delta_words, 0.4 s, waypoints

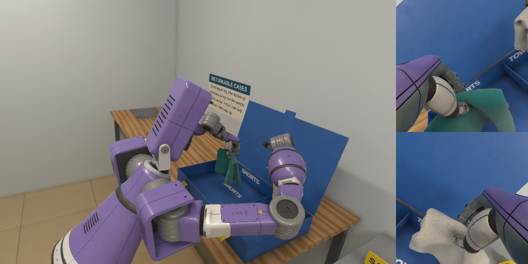R 419 546 895, 4 100 3, 87 -5 49, 8, tips 17 37 123, 24 60 125, 6 60 124, -10 43 56. L 195 537 1069, 10 99 7, -89 12 -44, 7, tips 12 -36 125, 21 -58 126, 4 -59 126, -13 -52 122. Base. Camera 789, 2 37 93, 100 -6 0

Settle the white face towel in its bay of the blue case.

R right 13 up 5 near 30 tipaway 0 close 8t500513496i499493497m499494498r500499500 L right 8 up 1 near 52 tipnear 1 cw 4 tipleft 3 close 7t504491498i499506498m500505498r500501499 B500500500
